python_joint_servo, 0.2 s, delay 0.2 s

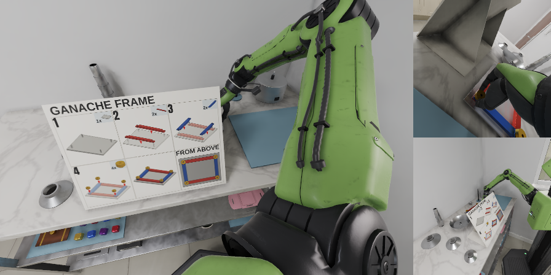R joints -46 127 82 53 69, 477 -392 39, 0 0 -100, 31 95 0, 11, tips 13 28 125, 17 65 126, 7 44 71, -10 42 64. Torso joints 599. Base. Head -38 48. Camera 113 -49 492, 53 -41 -74, -62 -79 0
arm.servo_j([-0.794, 2.214, 1.436, 0.928, 1.210])
arm.gripper.move(0.011)
arm.move_thumb(0.013, 0.028, 0.125)
arm.move_index(0.017, 0.065, 0.126)
arm.move_middle(0.007, 0.044, 0.071)
arm.move_ring(-0.010, 0.042, 0.064)
torso.move(0.599)
base.move(0.000, 0.000, 0.000)
head.move(-0.663, 0.839)

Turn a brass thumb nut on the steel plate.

arm.servo_j([-0.796, 2.215, 1.435, 0.928, 1.211])
arm.gripper.move(0.019)
arm.move_thumb(0.014, 0.023, 0.125)
arm.move_index(0.016, 0.071, 0.126)
arm.move_middle(0.007, 0.044, 0.070)
